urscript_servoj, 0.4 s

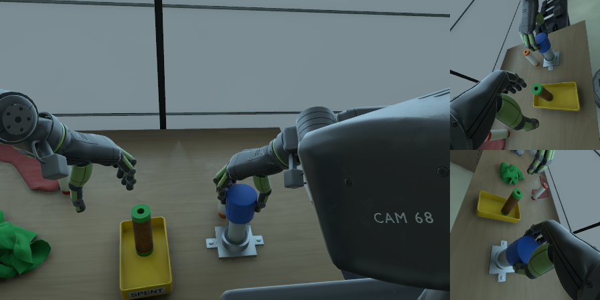R joints 103 26 -103 108 -94 44 -159, 431 40 140, 0 0 -100, 42 91 0, 53, tips 16 15 124, 21 82 126, 4 83 124, -13 75 121, -28 78 109. L joints 88 81 -73 115 109 -69 -22, 403 294 206, 0 0 -100, -57 82 0, 74, tips 15 -2 125, 21 -91 125, 4 -91 125, -12 -91 121, -28 -93 108. Torso joints 370. Base. Camera -54 178 671, 77 -15 -63, -13 -99 8
servoj([1.7910, 0.4624, -1.8057, 1.8872, -1.6429, 0.7618, -2.7803]) # right
rq_move(115) # right
set_thumb([0.016, 0.015, 0.124]) # right
set_index([0.021, 0.082, 0.126]) # right
set_middle([0.004, 0.083, 0.124]) # right
set_ring([-0.013, 0.075, 0.121]) # right
set_little([-0.028, 0.078, 0.109]) # right
servoj([1.5307, 1.4163, -1.2703, 2.0060, 1.9026, -1.2009, -0.3788]) # left
rq_move(59) # left
set_thumb([0.015, -0.002, 0.125]) # left
set_index([0.021, -0.091, 0.125]) # left
set_middle([0.004, -0.091, 0.125]) # left
set_ring([-0.012, -0.091, 0.121]) # left
set_little([-0.028, -0.093, 0.108]) # left
set_torso([0.370])
set_base([0.000, 0.000, 0.0000])

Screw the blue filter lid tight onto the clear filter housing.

servoj([1.8281, 0.3525, -1.8154, 2.0060, -2.0574, 1.1013, -1.8069]) # right
rq_move(154) # right
set_thumb([0.016, 0.040, 0.119]) # right
set_index([0.020, 0.066, 0.123]) # right
set_middle([0.005, 0.073, 0.122]) # right
set_ring([-0.013, 0.074, 0.121]) # right
servoj([1.5302, 1.4182, -1.2708, 2.0084, 1.9026, -1.1998, -0.3788]) # left
rq_move(58) # left
set_index([0.021, -0.092, 0.125]) # left
set_middle([0.004, -0.092, 0.125]) # left
set_little([-0.027, -0.092, 0.108]) # left
set_base([0.000, 0.000, -0.0001])
